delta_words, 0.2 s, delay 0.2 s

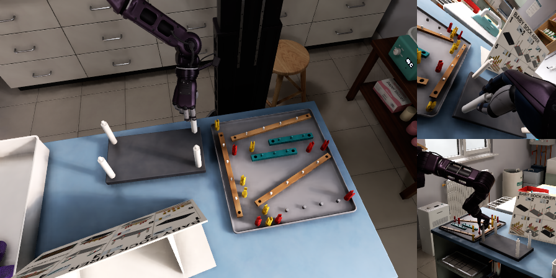R -68 691 524, 1 100 -1, -14 -1 -99, 10, tips 12 27 105, 20 50 106, 5 49 105, -9 36 47, -18 35 43. Base. Camera 809, -2 84 53, 100 3 0

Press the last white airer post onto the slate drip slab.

R down 9 close 10t503520492i498487495m500492496r500500500l500500500 B500500500
